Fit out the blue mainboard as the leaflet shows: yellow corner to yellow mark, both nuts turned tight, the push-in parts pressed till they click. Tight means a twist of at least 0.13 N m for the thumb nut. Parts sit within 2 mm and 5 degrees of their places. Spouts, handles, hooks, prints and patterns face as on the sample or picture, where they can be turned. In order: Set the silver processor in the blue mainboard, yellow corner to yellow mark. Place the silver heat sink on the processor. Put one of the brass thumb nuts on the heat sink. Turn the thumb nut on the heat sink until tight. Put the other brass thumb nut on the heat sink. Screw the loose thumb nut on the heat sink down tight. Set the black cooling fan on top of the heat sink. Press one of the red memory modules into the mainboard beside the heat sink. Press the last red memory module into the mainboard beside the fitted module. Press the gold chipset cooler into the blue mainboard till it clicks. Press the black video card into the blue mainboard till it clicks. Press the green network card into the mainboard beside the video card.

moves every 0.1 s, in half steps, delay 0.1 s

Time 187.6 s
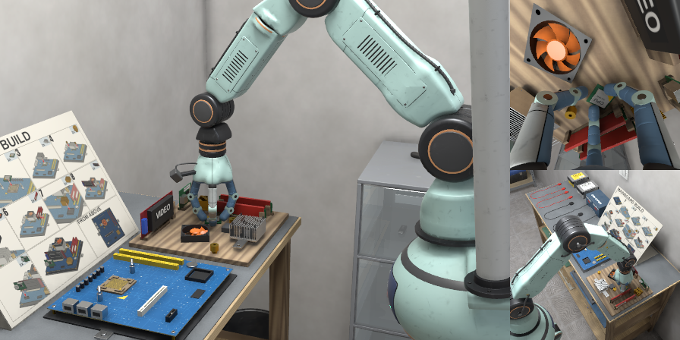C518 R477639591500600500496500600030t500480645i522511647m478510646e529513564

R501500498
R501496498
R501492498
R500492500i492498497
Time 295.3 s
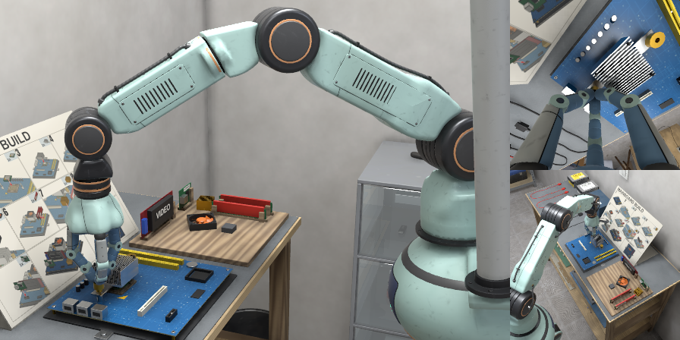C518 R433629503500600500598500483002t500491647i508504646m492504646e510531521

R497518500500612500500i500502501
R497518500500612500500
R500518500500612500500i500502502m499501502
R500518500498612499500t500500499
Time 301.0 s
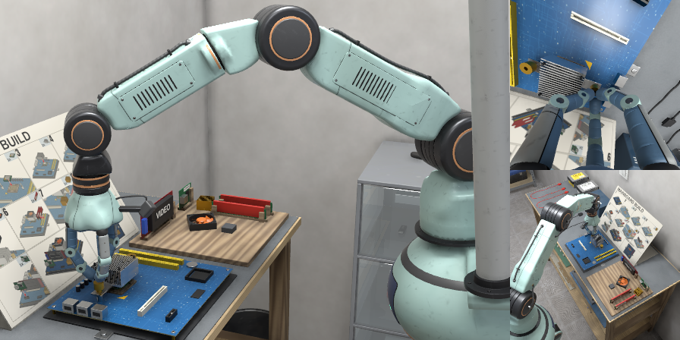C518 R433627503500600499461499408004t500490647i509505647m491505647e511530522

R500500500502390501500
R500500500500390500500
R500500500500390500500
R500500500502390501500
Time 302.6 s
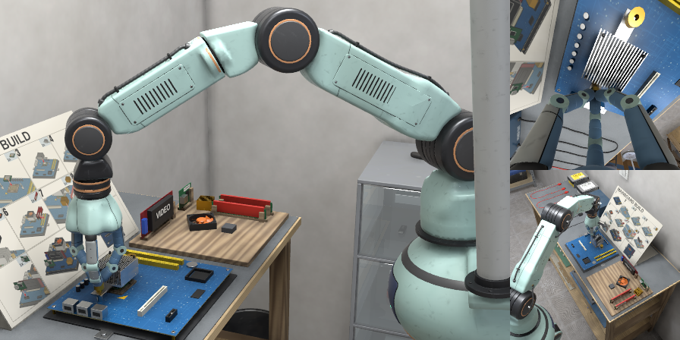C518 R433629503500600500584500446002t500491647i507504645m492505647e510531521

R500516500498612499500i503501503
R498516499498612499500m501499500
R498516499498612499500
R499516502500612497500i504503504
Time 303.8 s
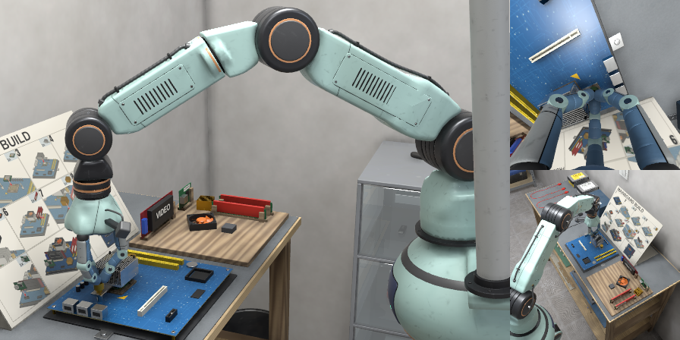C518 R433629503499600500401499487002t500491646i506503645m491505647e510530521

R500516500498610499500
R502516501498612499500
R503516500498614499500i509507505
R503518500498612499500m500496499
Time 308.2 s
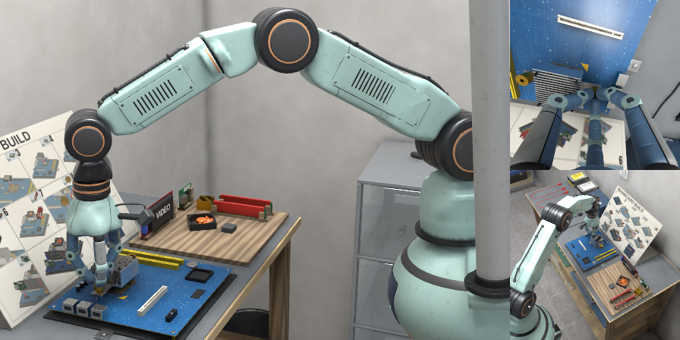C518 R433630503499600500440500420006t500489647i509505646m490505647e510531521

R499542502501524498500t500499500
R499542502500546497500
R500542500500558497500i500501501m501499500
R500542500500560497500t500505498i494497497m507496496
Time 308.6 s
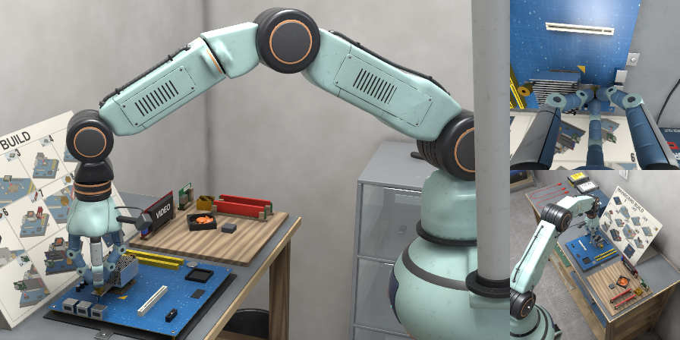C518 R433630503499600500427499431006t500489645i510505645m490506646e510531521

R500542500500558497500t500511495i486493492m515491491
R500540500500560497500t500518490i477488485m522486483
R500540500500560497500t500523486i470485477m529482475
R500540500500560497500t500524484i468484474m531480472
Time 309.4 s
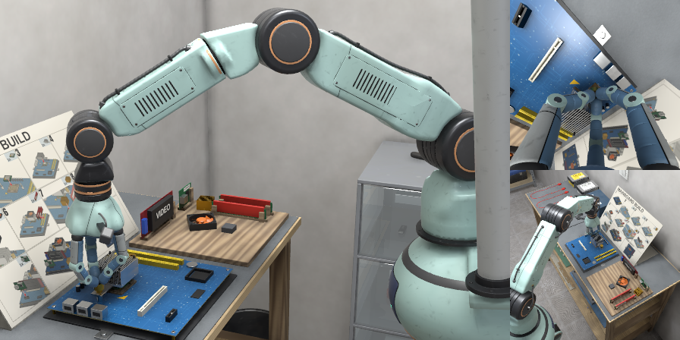C518 R433630504499600500401499515004t500492644i511503644m493507645e510531521

R500540497500560497500
R501538496497558497500t500523485i468486476m527480474
R499520494497540497500t500522486i468487478m524480476
R498502496t500521487i470489479m522480478
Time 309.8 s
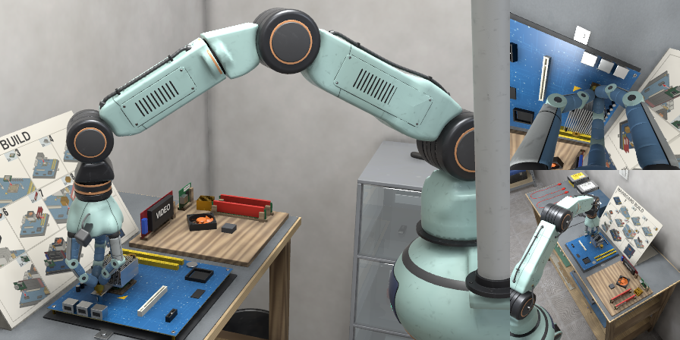C518 R433630504499600501414499551005t500491645i513501645m497509646e510531521

R500488497t500519489i472490481m520481480
R500480497t500516490i475492484m518482482
R500478497t500513492i479494487m515484486
Rt500493504i501504503m494500503
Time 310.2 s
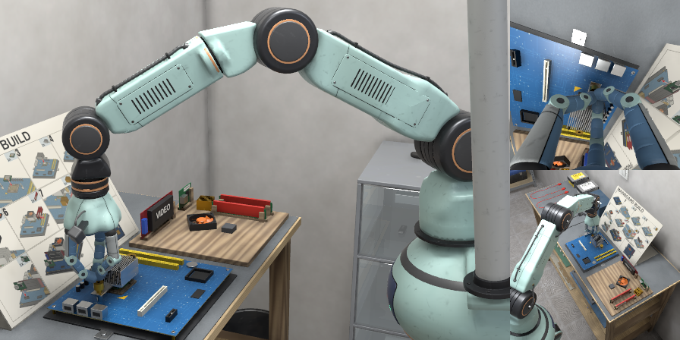C518 R433627503500600501416500554000t500496643i509501644m498506644e510531521

Rm493500503
hold
Rm497500501
R502500501
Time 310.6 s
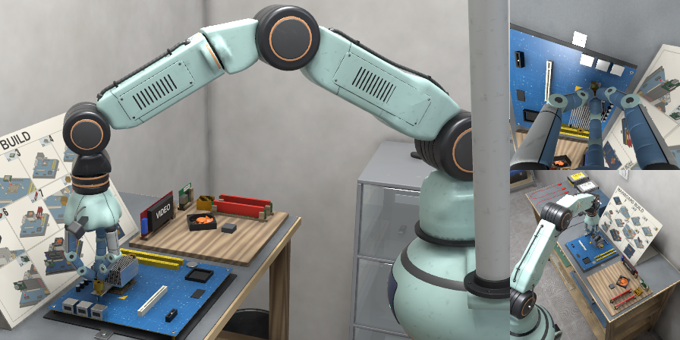C518 R433627503500600500416500555005t500489647i510505647m492506647e511530521

R502502501
R502504501
R502504501500478500500
R500502500500438500500
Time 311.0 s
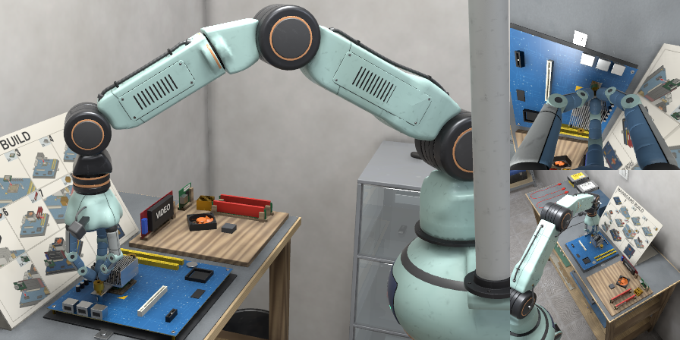C518 R433627503500600500415500553006t500489647i510505647m491506647e511529521

R500502500502410501500
R500502500502400501500
R500500500501400498500
R500500500501400498500
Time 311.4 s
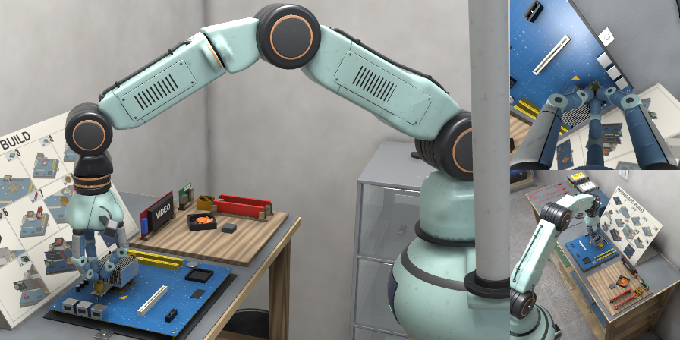C518 R433627503499600500400499490006t500489647i510505647m491506647e511529522

R500502500502400501500
R500500500502400501500
R500510500501422498500
R500526500501462498500
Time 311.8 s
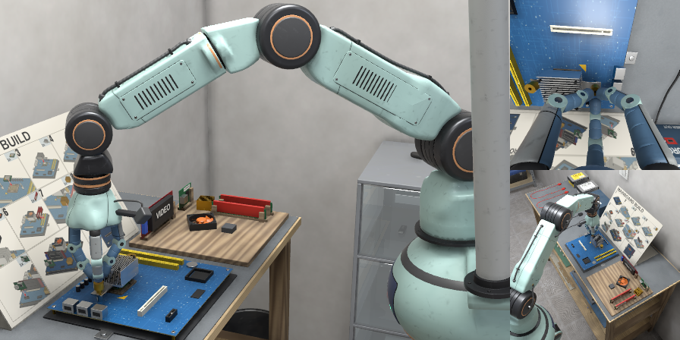C518 R433627503499600500432499427006t500489647i510505647m491506647e511529522

R500538500500490500500
R502540501i500501500
R502544501501514498500
R502544501501538496500
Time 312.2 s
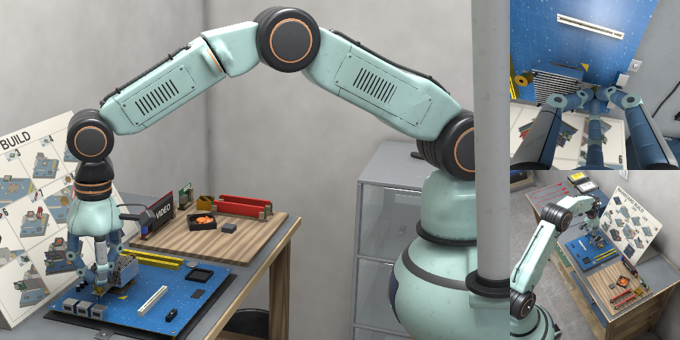C518 R433630503498600499440499420005t500489646i510504646m491505646e510531521

R502544501500552497500i499502502
R502544501500558497500m499500502
R502544501501560496500i498504503m498500502
R502544501499560494500t500499501m497498502
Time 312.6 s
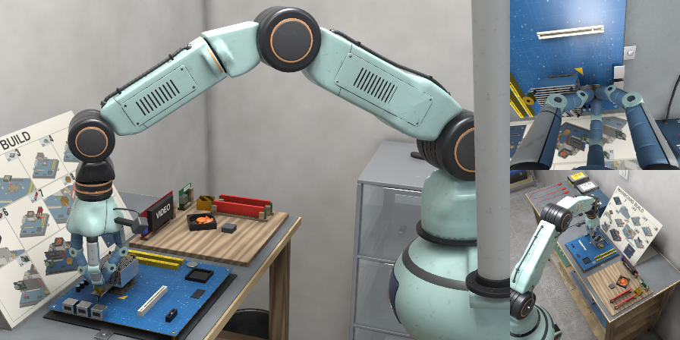C518 R433630503498600500414498449006t500490646i512502645m492508646e510531521

R502544501500560497500
R502544501500560497500t500498502
R500544500501560496500t500497502i497507503
R500544500501560496500m495496503
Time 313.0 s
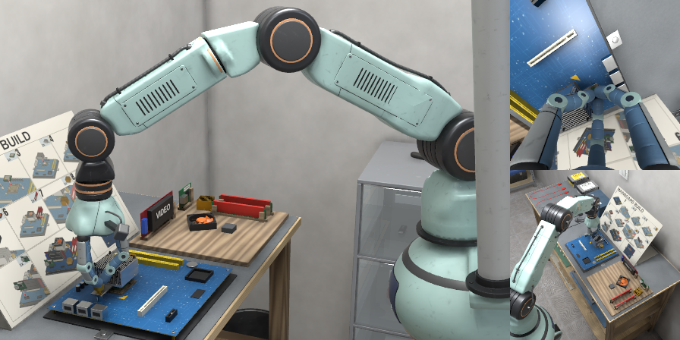C518 R433630503498600499401498489005t500491645i512500646m494510646e510531521

R500544500500560497500t500495503i497509503m494496503
R501544498500562497500i495512503m491493503
R501544498500560497500t500494504i494513502m489491503
R498544499500560497500t500493504i494514502m488490503
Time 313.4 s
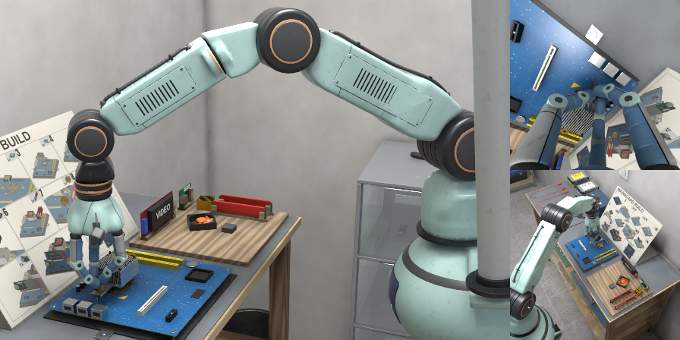C518 R433630504499600499405499531006t500492645i513500647m496511645e510531522

R498532499500548497500i493515501m487490503
R501512498500526497500t500492505i494513501m486489503
R502496501i495514501m486488503
R504484501t500492504i498505500m487491502
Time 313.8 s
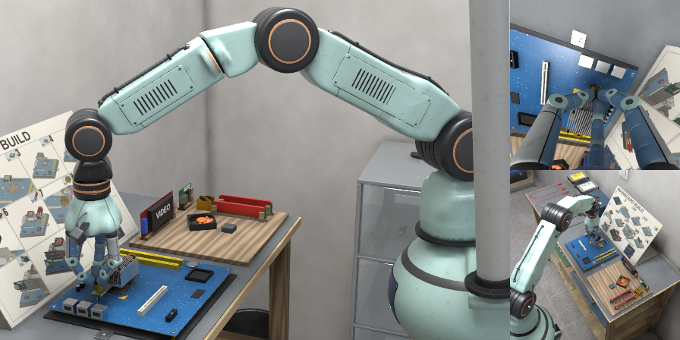C518 R432629503499600500416499554007t500490647i508511648m493508647e510531521

R507484501i502495499m489492501
R502490501t500503498i503492498m492496500
R499498502500502500500t500505497
Rm498499499
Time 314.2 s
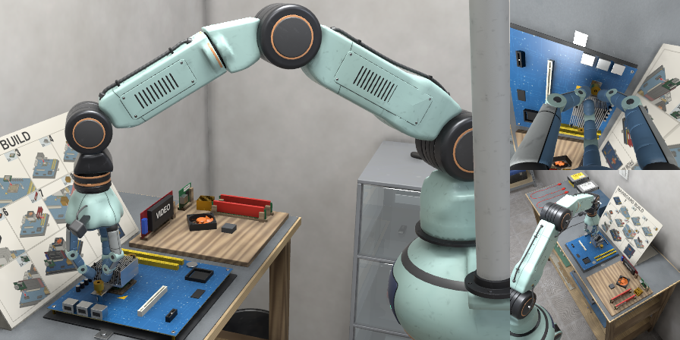C518 R433626503500600500416500555013t500485649i508507647m482497648e511529522

Ri501499500m500502500
Rm502503500
Rt500501500m506506500
R501504498m507506500
Rm507505499
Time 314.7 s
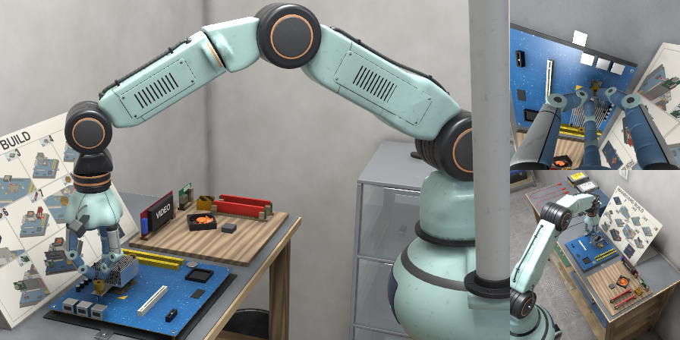C518 R433626504500600500417500555010t500488647i509506646m484500647e511529522

hold
hold
R498502499
R498504499501494498500
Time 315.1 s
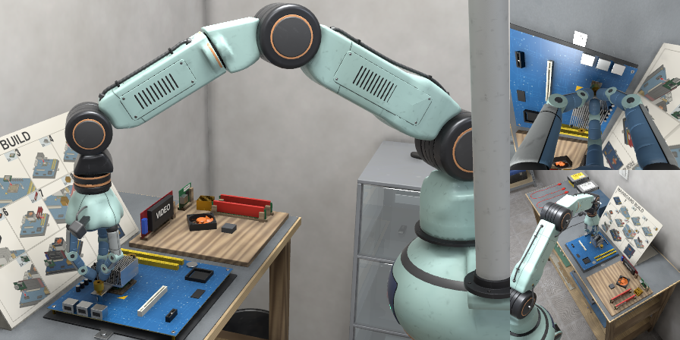C518 R433627503500600500417500555006t500489647i509505646m490505646e511529522

R498504499501458498500
R500500500500420500500
R500498500500402500500
R500500500502400501500
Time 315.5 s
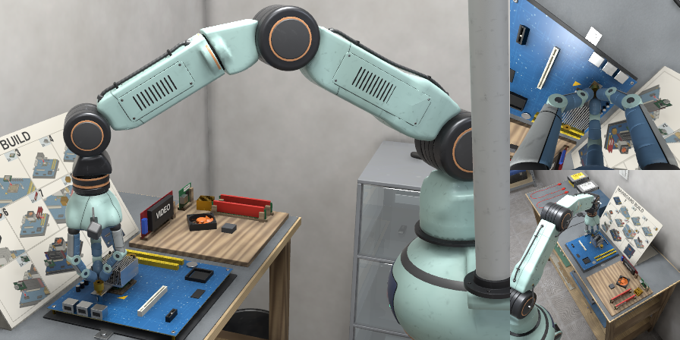C518 R433627503500600500402500519006t500489647i509505646m490505646e511530521

R500502500503398500500
R500500500501400498500
R500500500501400498500
R500504500500406500500
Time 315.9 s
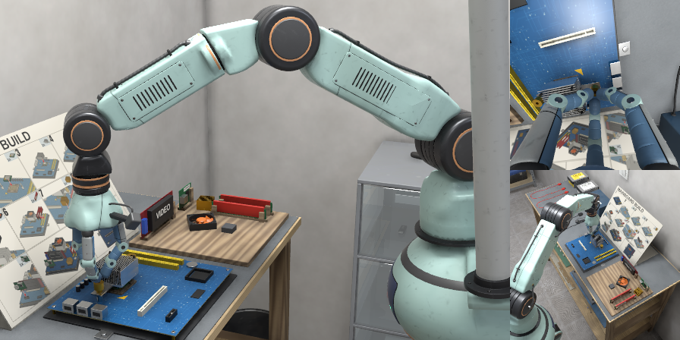C518 R433627503500600500415500447006t500489647i509505646m490505646e511530521

R500518500500440500500
R500534500500478500500
R500538500
R502542501500504500500m500501501
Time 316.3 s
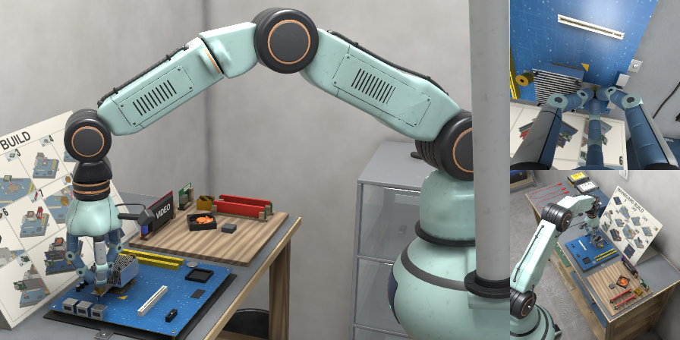C518 R433630503500600500439500420006t500489647i510505646m491505646e510531521

R500544500500524497500
R500544500501546496500
R500544500500556497500
R501544498500560497500t500499501i498502502m498500503
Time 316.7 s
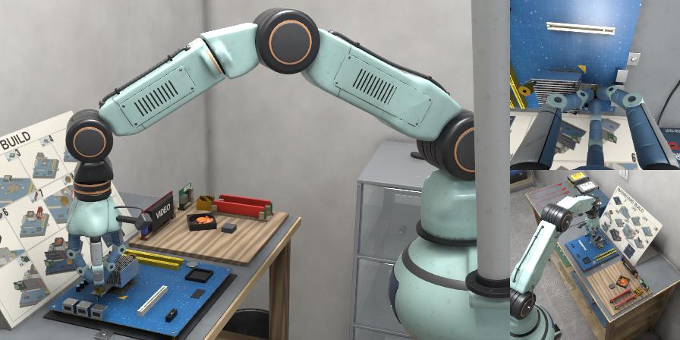C518 R433630503499600500427499431006t500490646i511504646m492506645e510531521

R501544498500560497500i497503502
R501544498500560497500t500498502i496504502m496499503
R501544498500560497500m495498503
R501544498500560497500t500496502i496505502
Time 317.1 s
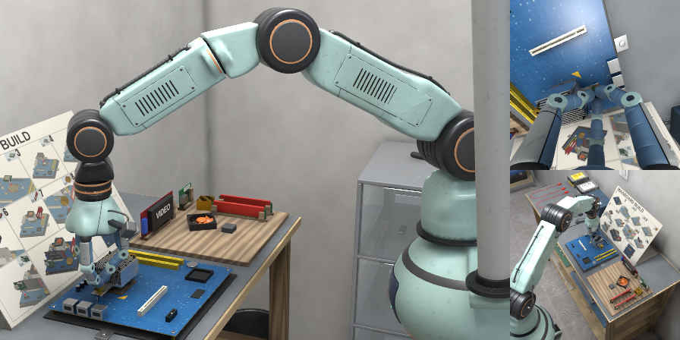C518 R433630504498600500404498473005t500491645i512501646m494508646e510531521

R500544497500560497500t500495503
R500544497500560497500i494510502
R500544497500560497500i493512503m492496503
R500546497500560497500t500494504i493513502
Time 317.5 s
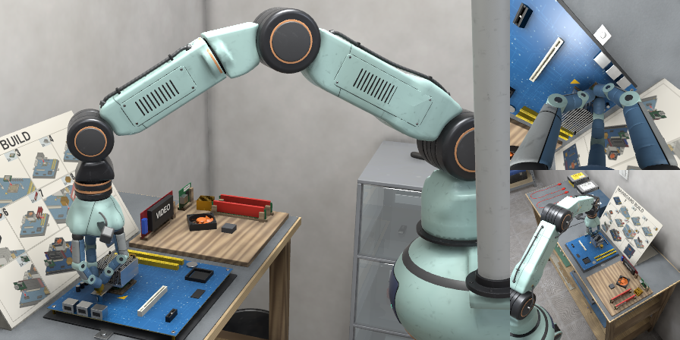C518 R433630504499600500401499515006t500492645i513498646m496510646e510531521

R500544497500560497500t500493504i493515502m490494503
R498542499500556497500t500492505i493514501m489493503
R498524499500538497500i494512501m488492503
R500504500t500491505i494513501m487491503
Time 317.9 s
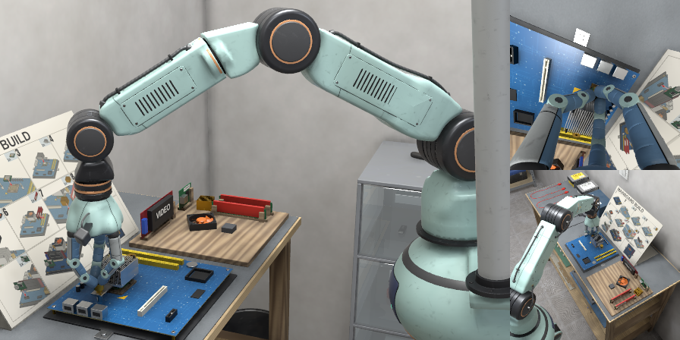C518 R433630503499600500414499551005t500492645i511501647m496511646e510531521

R502492501i494514500m487491502
R504482501t500492503i499503499m488491501
R504484501t500500499i503494499m490494501
R500494500500502500500t500505497i504492499m496498500
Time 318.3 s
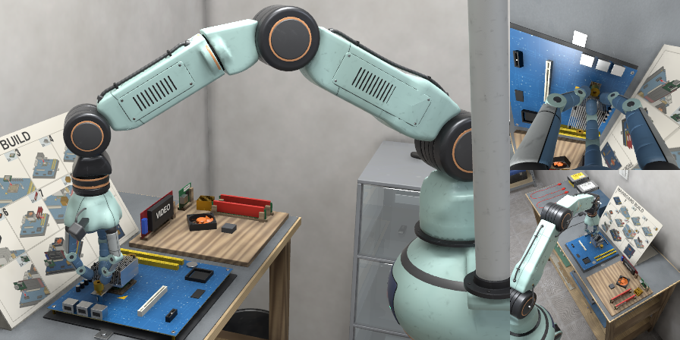C518 R433627503500600500416500554016t500483650i505513647m484501648e511530521

Rm503501499
Ri502497500m505503499
Rm507506499
R503498503t500495500i506503500m500508499
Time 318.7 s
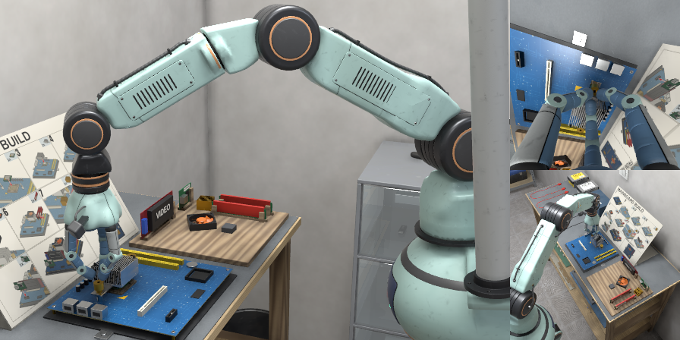C518 R433627503500600500416500555009t500488647i509506647m486502647e511530521

R505486509500498500500t500483500i516509500m488512500
R510472523500494500500t500472500i525515500m476515500
R521472545500490500500t500472500i525515500m475515500
R530478565500486500500
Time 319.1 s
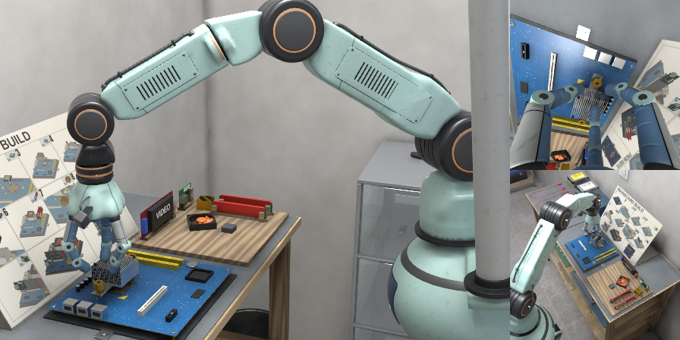C518 R434623507500600500415500552048t500467647i527516647m473515647e512527523

R534488576501484498500
R536496583501482498500
R536500583501480498500
R536500583501480498500i501500500
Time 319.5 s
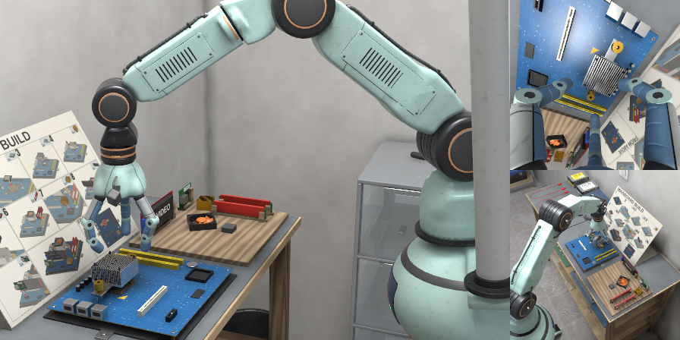C518 R442620523500600500409500541076t500454647i539523647m460523647e518518531

R537502581500478500500
R537502581500478500500
R536500583501478498500
R534500582501476498500
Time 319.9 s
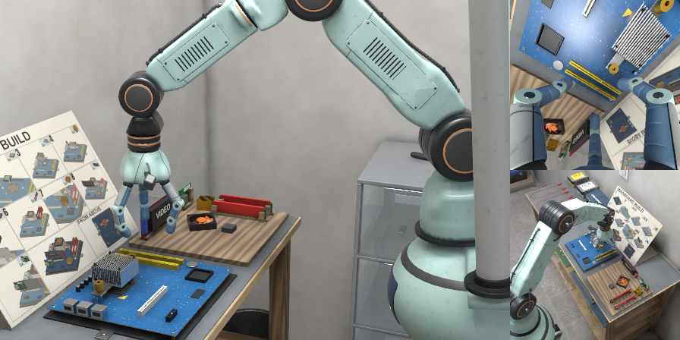C518 R450620541500600500403500526076t500454647i540523647m460523647e524512539

R536500580501476498500
R537500581501478498500
R539502583501478498500
R536502583503478500500
